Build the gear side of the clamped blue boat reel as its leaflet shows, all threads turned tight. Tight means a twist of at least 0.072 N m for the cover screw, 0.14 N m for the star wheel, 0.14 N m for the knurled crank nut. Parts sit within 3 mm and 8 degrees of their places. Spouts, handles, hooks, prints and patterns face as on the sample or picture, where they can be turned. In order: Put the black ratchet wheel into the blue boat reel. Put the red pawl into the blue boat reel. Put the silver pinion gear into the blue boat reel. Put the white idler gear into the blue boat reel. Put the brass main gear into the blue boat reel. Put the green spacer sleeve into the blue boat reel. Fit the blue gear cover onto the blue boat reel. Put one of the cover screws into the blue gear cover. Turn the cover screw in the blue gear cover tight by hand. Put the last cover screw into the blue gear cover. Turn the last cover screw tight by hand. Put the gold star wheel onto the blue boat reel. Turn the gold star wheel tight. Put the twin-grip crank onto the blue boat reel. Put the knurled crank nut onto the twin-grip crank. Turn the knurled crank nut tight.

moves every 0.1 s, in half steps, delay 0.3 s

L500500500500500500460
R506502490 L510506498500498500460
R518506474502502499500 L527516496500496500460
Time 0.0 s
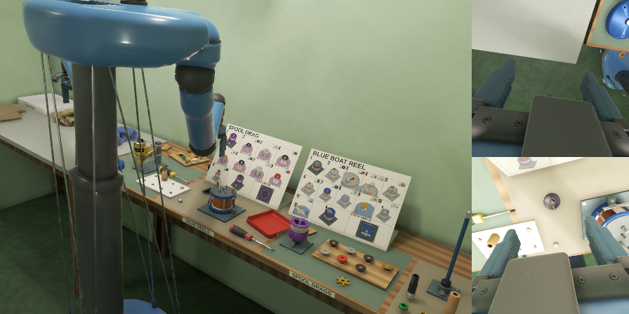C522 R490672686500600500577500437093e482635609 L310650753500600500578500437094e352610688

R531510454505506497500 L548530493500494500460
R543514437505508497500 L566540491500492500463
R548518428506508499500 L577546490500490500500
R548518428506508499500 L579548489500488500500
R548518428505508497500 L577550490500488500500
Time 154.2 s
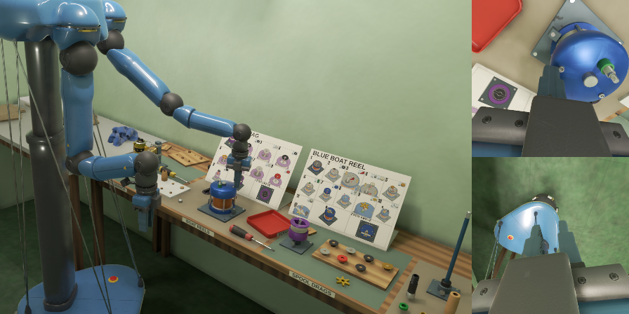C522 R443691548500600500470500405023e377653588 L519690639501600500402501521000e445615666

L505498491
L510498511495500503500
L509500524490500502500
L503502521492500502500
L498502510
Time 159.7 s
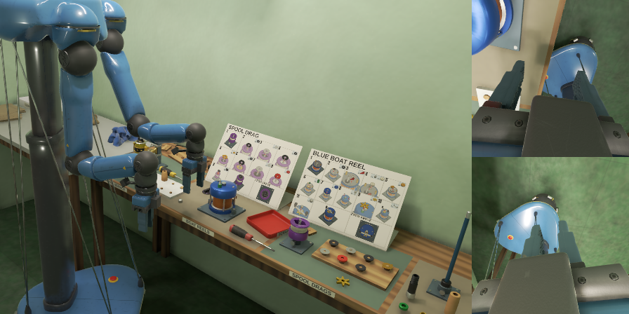C522 R443690547500600500470500405023e377653587 L475687619500600500443500418070e412641666

hold
B501499500
B504498499
B508496498
B511494498
B513492498
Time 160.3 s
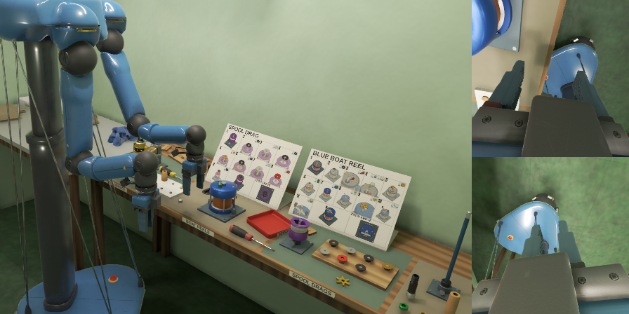C522 R443690547500600500470500405023e377653587 L475689619500600500444500417070e412641666

B516490497
B519489496
B521488495
B523487495
B525485495
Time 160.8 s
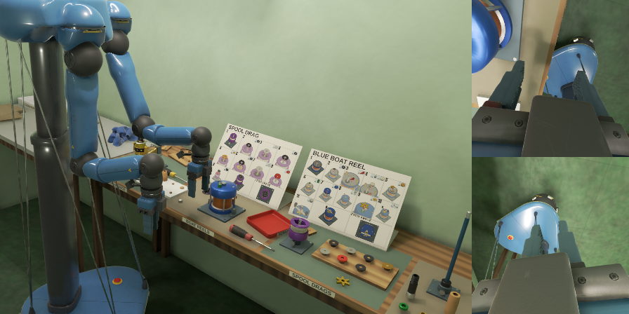C522 R449690543500600500469500405023e384653584 L482689614500600500443500418070e419641662

B528483494
B530482493
B532481493
B534480493
B535479493
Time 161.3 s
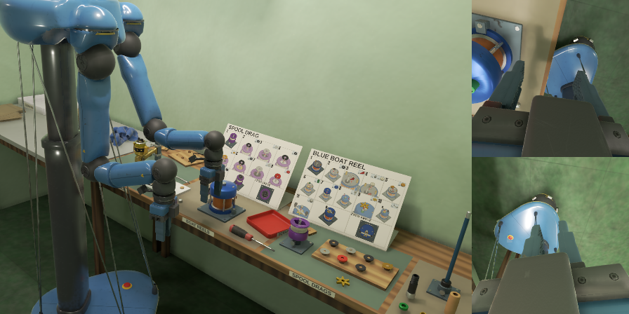C522 R461690534500600500467500406023e396653576 L495688605500600500441500419070e433641653

B536479493
B538478492
B539477492
B540477492
B540477492
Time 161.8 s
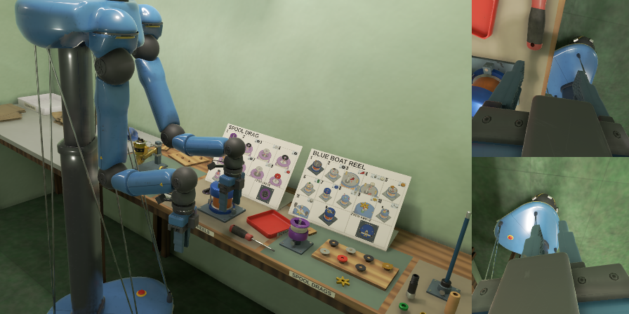C522 R476690522500600500464500407023e414653565 L512689592500600500439500421070e453641641

B540476491
B540476491
B540476492
B540477492
B539477492
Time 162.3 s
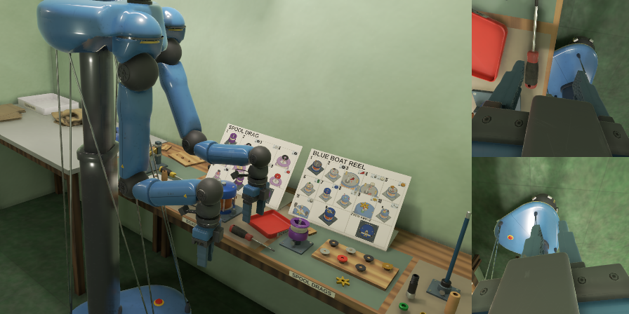C522 R497691505500600500461500408023e434653551 L535689573500600500436500423070e476641626

B538477492
B538477492
B537478492
B535480492
B533481493
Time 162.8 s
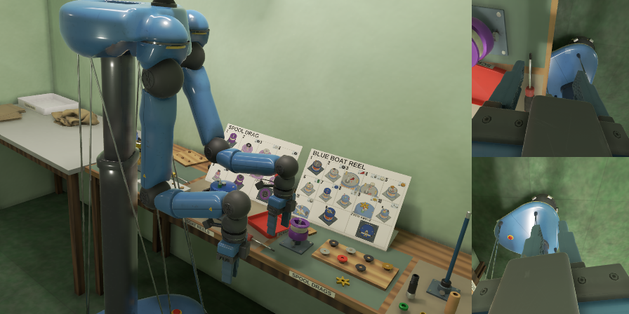C522 R513691490500600500459500409023e454653536 L554689557500600500434500425070e498641610

B532481494
B530482494
B528484494
B526485494
B524486495
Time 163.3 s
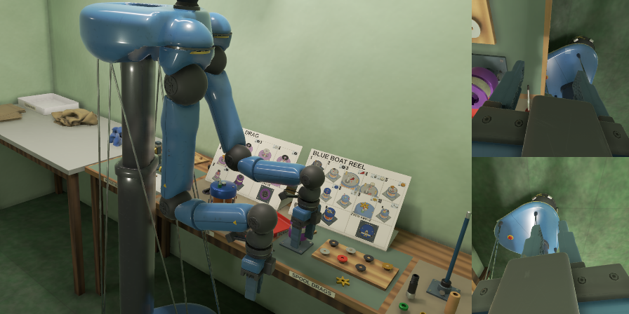C522 R530691474500600500456500410023e471653523 L573689539500600500432500427070e517641595

B521487496
B518489496
B516491496
B513493497
B510494498
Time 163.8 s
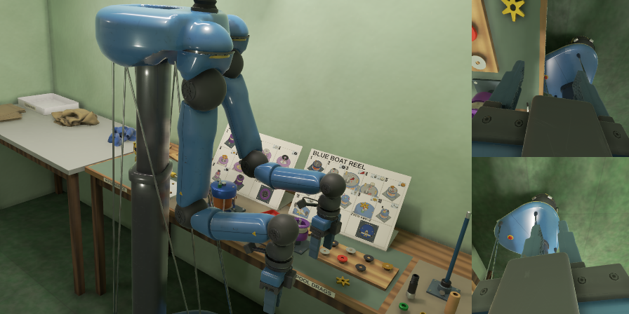C522 R542691463500600500454500411023e483653513 L585689527500600500430500428070e531641585

B507496499
B505498499
hold
hold
L501498502500498500500
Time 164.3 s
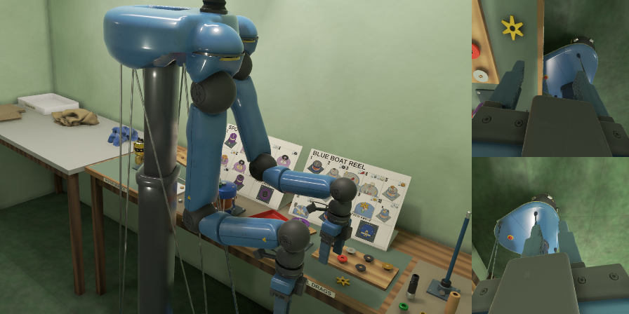C522 R547691457500600500453500412023e489653509 L591689522500600500430500429070e537641579

L514496511500488500500
L530496521500476500500
L549496534500460500500
L563502543500444500500
L560522542500432500500
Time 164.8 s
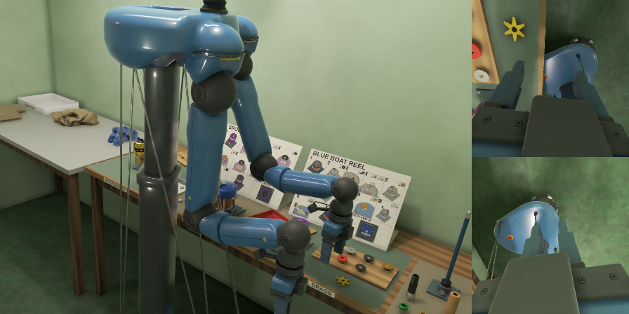C522 R547690457500600500453500412023e489653509 L593688522500600500433500426070e538641579

L548544535499426498500
L527562520499434498500
L512572507500442500500
L503574501500448500500
L500570500499454498500
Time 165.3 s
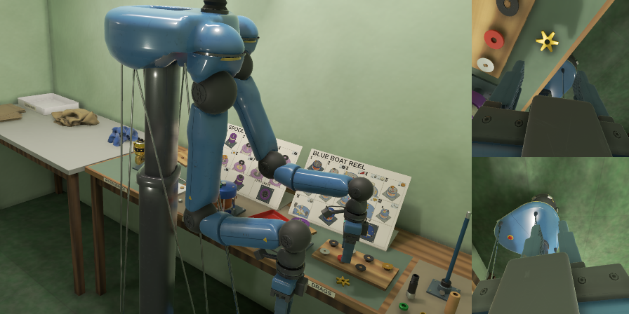C522 R547691457500600500453500412023e489653508 L607693532500600500481500402070e545639582

L498556501499464498500
L500538500499474498500
L500518500500486500500
hold
hold
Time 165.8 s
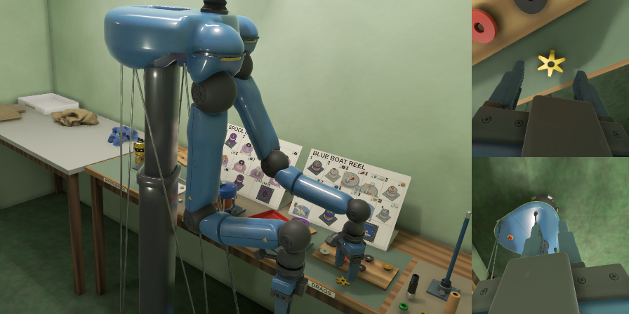C522 R547691457500600500453500412023e489653508 L609712533500600500528500404070e547638581

L499510498500502500480
L501520497
L502520499
L500518500
L500510500
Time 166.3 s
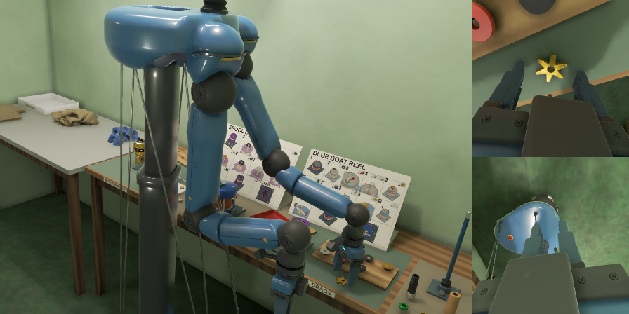C522 R547691457500600500453500412023e489653508 L609716533500600500534500406070e548637581

hold
hold
L500500500499500498488
hold
hold
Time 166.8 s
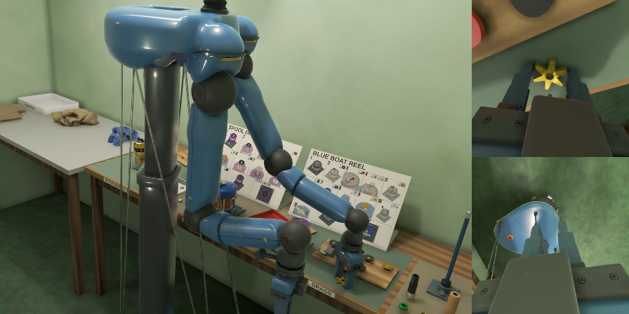C522 R547691457500600500453500412023e489653508 L609719533500600500534500406050e549636579

hold
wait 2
L498486501
L498468501
L500446500
L500430500
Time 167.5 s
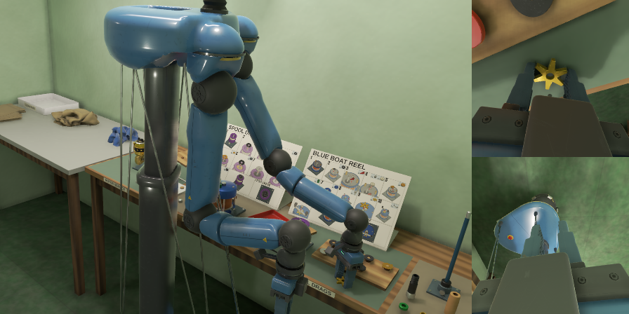C522 R547691457500600500453500412023e489653508 L609719533500600500534499406043e549636580

L500424500
L498424501501498502500
L496422497501494502500
L491424491501488502500
L475428481502468499500
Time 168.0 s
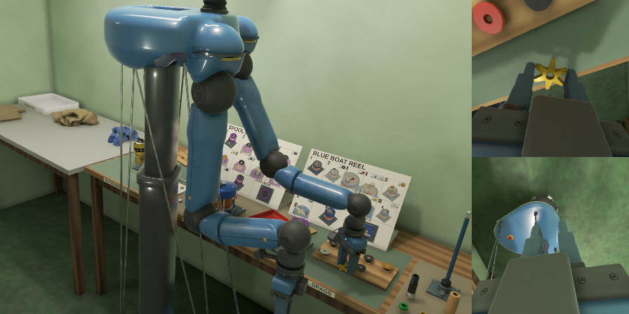C522 R547690457500600500453500412023e489653508 L609704533501600499533499406043e546639582

L459434469502446499500
L444450456500428500500
L439464451500420500500
L447476459501430502500
L462484472499450503500
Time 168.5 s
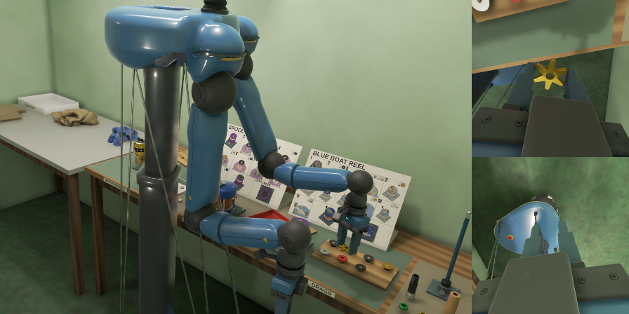C522 R547691457500600500453500412023e489653508 L604684529501600500556500417043e544639580

L482492486498474501500
hold
hold
L500500500500500500500
hold
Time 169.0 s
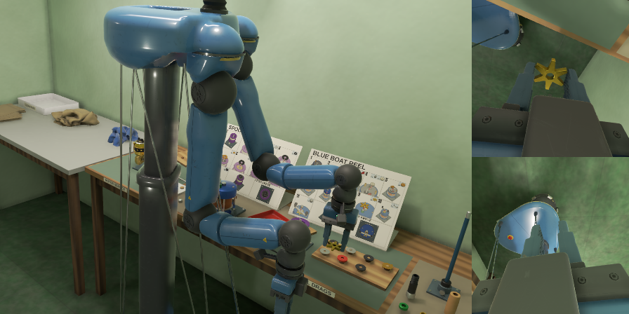C522 R547691457500600500453500412023e489653508 L592677520500600500591500458043e539639577

B498502501
B493505503
B487509506
B481512508
B476516510
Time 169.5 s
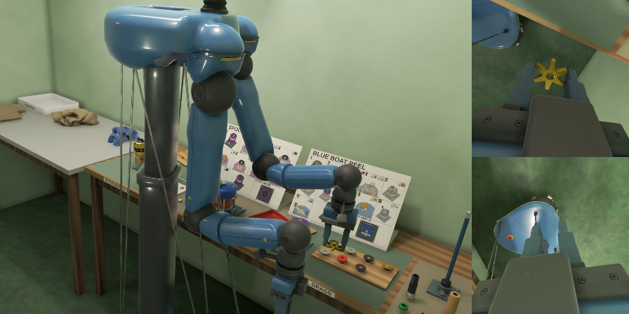C522 R547691457500600500453500412023e489653509 L592677520500600500591500458043e539639577

B472519512
B468522514
B464524515
B460527517
B457529519
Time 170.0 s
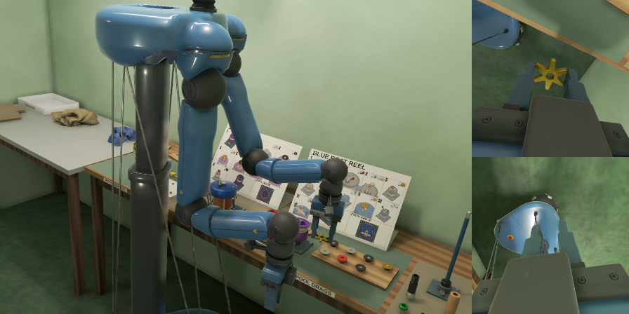C522 R541691467500600500455500410023e481653518 L584678530500600500592500461043e529639588

B454530520
B452531520
B450533521
B449534522
B448535523
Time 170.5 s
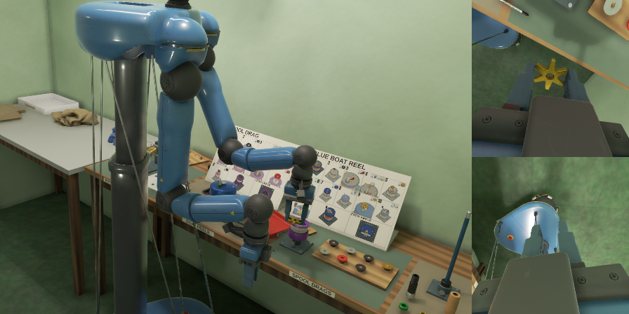C522 R528691488500600500461500408023e463653536 L566678554500600500594500467043e506639609

B448535523
B448534522
B449533522
B450533521
B452532520
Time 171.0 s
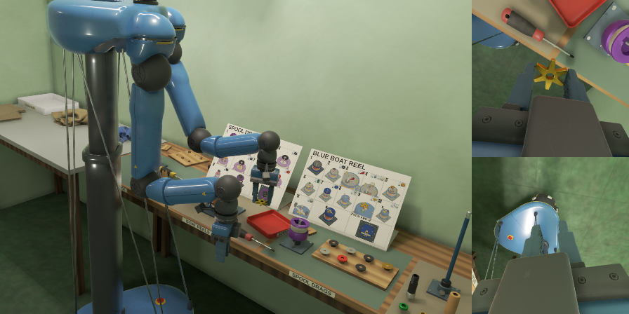C522 R505691517500600500470500405023e439653556 L537677587500600500597500476043e475639633

B455530519
B458528519
B462526517
B465523515
B469521513
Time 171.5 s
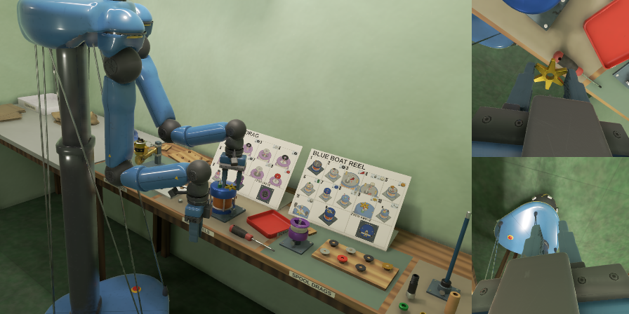C522 R483690540500600500478500402023e414653574 L509677612500600500599500484043e444639653

B474518512
B479515509
B484511507
B488508505
B494504503
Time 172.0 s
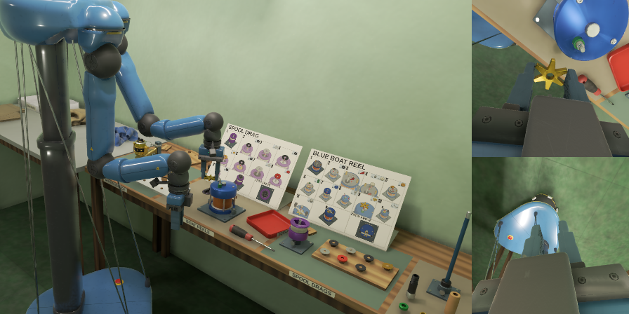C522 R467690555500600500484500401023e396653585 L489677628500600500599500489043e422639665

hold
hold
hold
hold
hold
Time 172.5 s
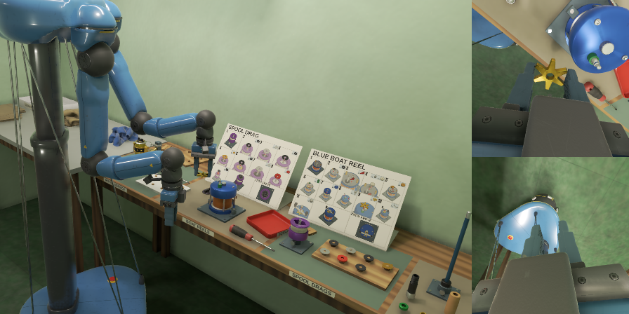C522 R462690559500600500485500401023e391653588 L483677633500600500600500491043e415639669

L496498502
hold
hold
hold
L512500501500482500500
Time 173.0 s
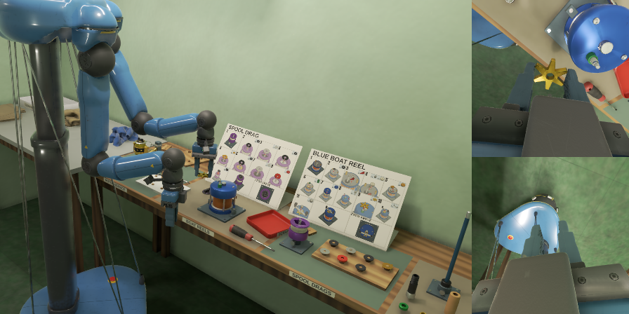C522 R462690559500600500485500401023e391653588 L484677633500600500600500491043e415639669

L526500503500458500500
L539500508500438500500
L549502510500422500500
L554502507499414498500
L553502508500418500500
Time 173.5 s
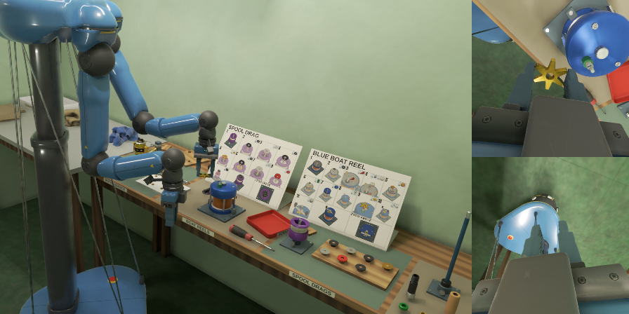C522 R462691559500600500485500401023e391653588 L485678633500600500600500501043e417638668

L538502506500436500500
L526500503501456497500
L512500503501478497500
L503498501500494500500
hold
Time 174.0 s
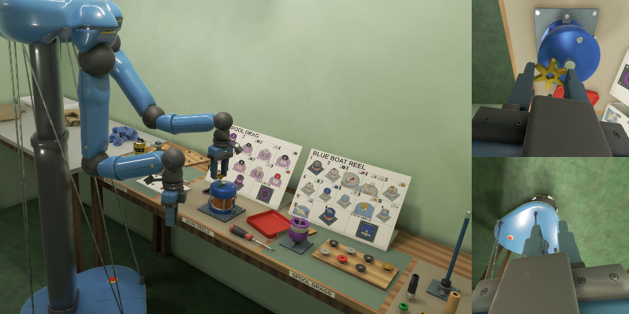C522 R463691559500600500485500401023e391653588 L500678635499600500570501571043e427631667

L500500500500500500500
hold
L498504501
L497508499
L497510499
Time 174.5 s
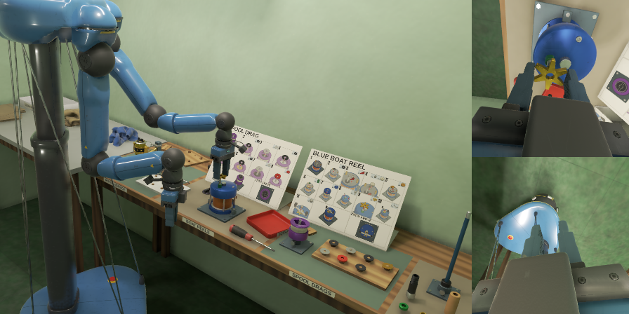C522 R462691559500600500485500401023e391653588 L501678635500600500563500578043e429630667

L497510499
L500510500
L500510500
L500510500
L500510500
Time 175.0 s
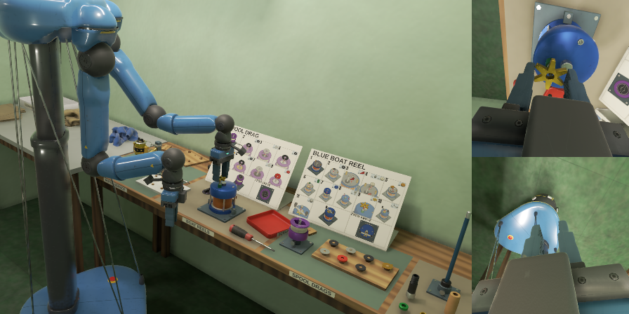C522 R462690559500600500485500401023e391653588 L501681635500600500563500578043e428630667

L500510500
L500510500
L500508500
hold
hold
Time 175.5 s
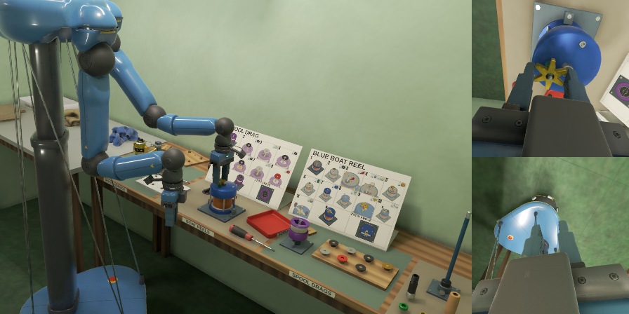C522 R462691559500600500485500401023e391653588 L501684635500600500563500578043e428630667

L500502500500530500500
L500502500500564500500
L497502499500592500500
L497502499500610500500
L498502501500616500500
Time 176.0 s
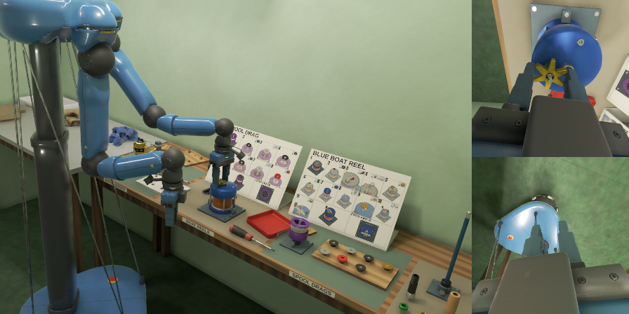C522 R462690559500600500485500401023e391653588 L501685635500600500574500567043e428630667

L498502501500616500500
L498502501500616500500
L500502500500618500500
L500502500501618502500
L500502500500618500500
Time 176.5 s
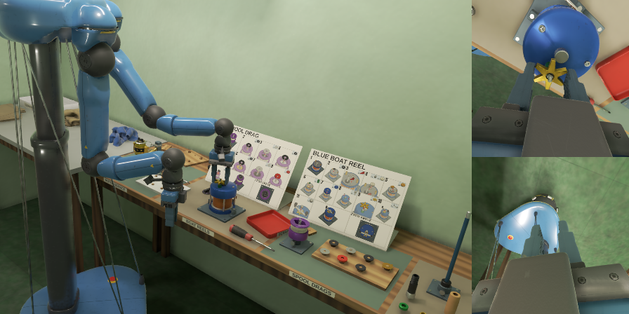C522 R462691559500600500485500401023e391653588 L501685635500600500595500470043e428631667

L500502500500618500500
L500502500501616502500
L500502500500616500500
L500502500500616500500
L500502500501618502500
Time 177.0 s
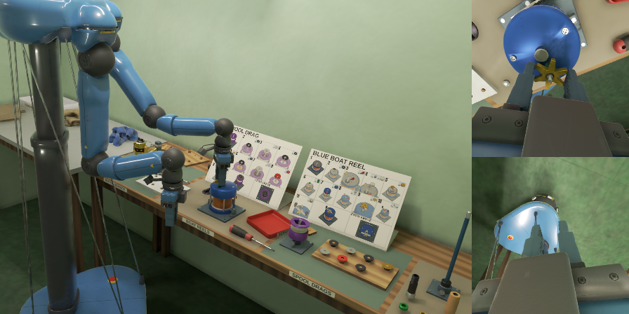C522 R462690559500600500485500401023e391653588 L501685635500600500525500403043e428630667

L500502500500618500500
L500502500500616500500
L500500500500616500500
L500500500500616500500
L500500500500616500500
